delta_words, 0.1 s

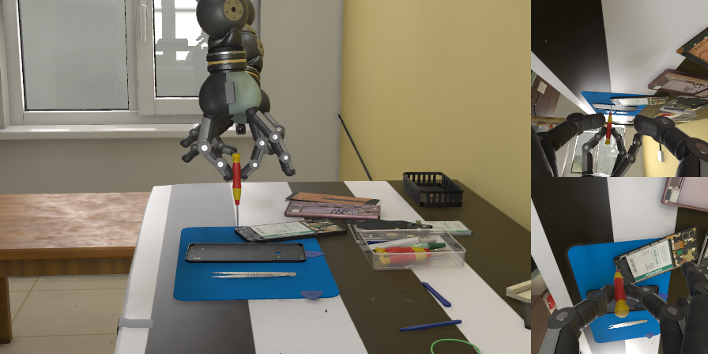R -43 251 1146, 9 99 -11, 99 -8 7, 5, tips 0 -12 144, 23 78 145, 0 11 146, -23 78 145. L -33 263 1324, 4 71 -71, 100 0 5, 29, tips 0 24 129, 23 -102 129, 0 -23 131, -23 -103 129. Base. Camera 1051, 0 22 97, 100 0 0

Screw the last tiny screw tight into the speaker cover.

R up 1 close 5t500518491i500500500m500471484r500500500 L right 0 tipaway 0t500500500i500501501m500500500r500500500 B500500500
